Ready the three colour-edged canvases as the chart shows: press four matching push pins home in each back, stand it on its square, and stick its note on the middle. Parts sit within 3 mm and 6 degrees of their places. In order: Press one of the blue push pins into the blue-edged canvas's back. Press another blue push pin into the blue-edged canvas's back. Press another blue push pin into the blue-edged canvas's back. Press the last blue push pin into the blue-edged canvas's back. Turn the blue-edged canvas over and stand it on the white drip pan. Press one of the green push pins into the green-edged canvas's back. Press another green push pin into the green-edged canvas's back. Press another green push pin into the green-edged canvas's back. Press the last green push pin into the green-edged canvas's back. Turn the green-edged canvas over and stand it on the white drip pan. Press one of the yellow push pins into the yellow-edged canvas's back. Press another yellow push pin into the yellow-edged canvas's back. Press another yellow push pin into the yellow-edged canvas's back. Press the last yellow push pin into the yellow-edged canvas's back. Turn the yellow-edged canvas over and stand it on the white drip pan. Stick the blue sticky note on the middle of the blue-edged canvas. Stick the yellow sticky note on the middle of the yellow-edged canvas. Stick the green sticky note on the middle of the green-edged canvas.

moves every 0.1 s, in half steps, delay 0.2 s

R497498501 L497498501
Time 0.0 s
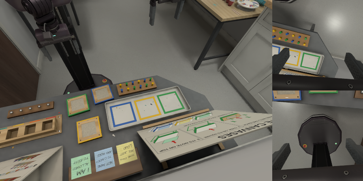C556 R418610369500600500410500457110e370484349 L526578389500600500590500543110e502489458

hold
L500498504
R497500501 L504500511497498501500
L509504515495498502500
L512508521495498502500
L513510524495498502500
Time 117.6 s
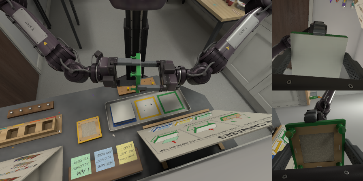C556 R501594330600500501500400500098e384557385 L499596330400500499501500400098e614558387

hold
hold
hold
R486500502
R462500502
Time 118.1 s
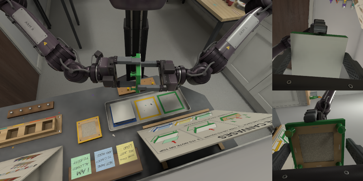C556 R501594330600500501500400500110e384557385 L499596330400500499501500400098e614557387

R440500501501500503500 L513498501
R431500502504500506500 L536500503501500498500
R439504503507500514500 L548506506502500490500
R457510507508500526500 L543516507504500477500
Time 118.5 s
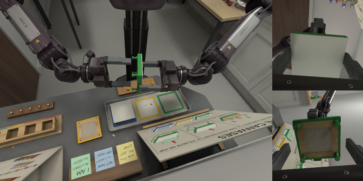C556 R491594330600502501502400499110e380555388 L501596330400501499501500400098e615557387

R468512507512500532500 L537526506506500468500
R470514508514502533500 L534530507507500466500
R470516508512504532500 L532532508508498464500
R471516511512504532500 L532534508506498463500
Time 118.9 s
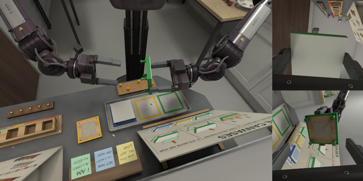C556 R482596331598521501521403491110e376547393 L510600331402519499502503400098e619551391

R470516513513504534500 L531534510506498463500
R470516513511506534500 L530534507508498464500
R469516510512506532500 L530534507507498466500
R469516510512506532500 L530536507505498465500e494478484
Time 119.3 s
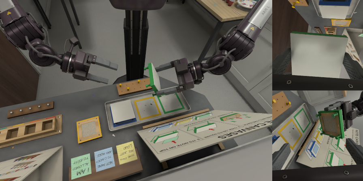C556 R475600333589545501544412480110e374542396 L517608332411545498505507400098e621545392

R471516511509508533500 L532536508505496465500
R470518513509508533500 L531534510506496463500
R467516514509508533500 L530534511506496463500
R468514512509510533500 L530534507505496465500
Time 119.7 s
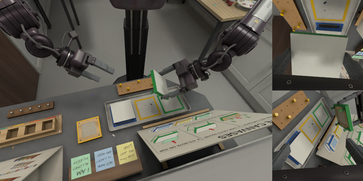C556 R468604335576565501562428470110e373538397 L524616333426568499510509401098e620540390

R468516512507512532500 L532536508505496465500
R470516513507510532500 L532534508503496464500
R467514514507510532500 L532534508503494464500
R467514514505512533500 L532532508503494464500e474492462
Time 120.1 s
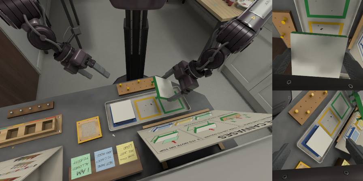C556 R460608338558582500575447459110e373536395 L531625334448585499516509402098e618538385

R467514514505514533500e512488475 L531532510503494464500e472490461
R467514514505512533500e514486469 L531532510503494464500
R467514514505512533500 L532532508502494466500
R468514512503514532500 L530528507502494466500
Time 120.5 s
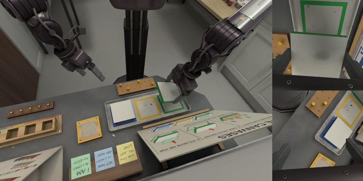C556 R453612340536593500581469450110e375535392 L538632336473596499523506403098e613537378

R468512512501514531500 L525524507503496470500
R469510515501512531500e523474464 L519516506501498478500
R474508513499510526500e527468466 L513508506500498487500
R481504509498508519500e520480476
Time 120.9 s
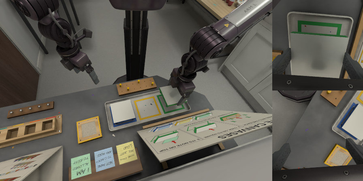C556 R446615343513599500580490441110e378533386 L544638337496600500527501404098e605537370

R489502506499506511500e511494485
R496500505500502504500e512496488
hold
hold
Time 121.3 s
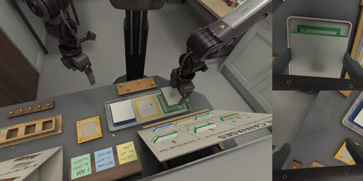C556 R442616344500600500577500437110e381528381 L545639337500600500528500404098e603537369

hold
L499516502
L499532502
L499536502
L499532502
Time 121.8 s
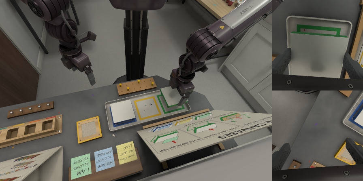C556 R442616344500600500578500437110e382528381 L545641337500600500528500404098e603538368

L499526502
L502518501
L501508503
hold
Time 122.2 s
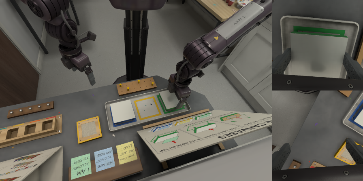C556 R442616344500600500578500437110e381528381 L545648337500600500528500404098e601542367

hold
L499500502500500500512
hold
hold
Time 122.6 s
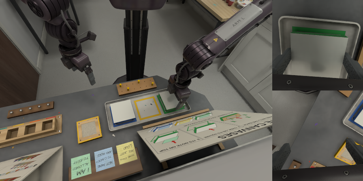C556 R442616344500600500578500437110e381528381 L545649337500600500528500404098e601542367

hold
L501500503
hold
R503500503500502500460
